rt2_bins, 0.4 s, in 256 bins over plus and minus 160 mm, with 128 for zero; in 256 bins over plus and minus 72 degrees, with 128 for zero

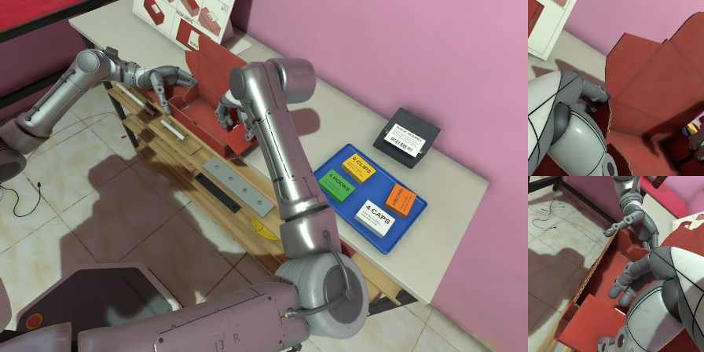R 618 -43 835, 0 0 -100, 1 100 0, 48, tips 14 20 134, 26 85 135, 7 84 135, -11 44 71. L 624 151 800, -2 -96 -27, -100 0 5, 104, tips 8 15 131, 25 -116 133, 6 -115 134, -11 -111 131. Base. Camera 280 -366 1372, 45 30 -84, 66 -75 9

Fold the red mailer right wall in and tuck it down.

0 126 115 150 161 119 129 164 128 132 128 128 124 128 128 125 128 128 128 128 125 128 129 128 128 128 41 128 113 130 128 135 130 128 132 128 128 129 129 128 128 128
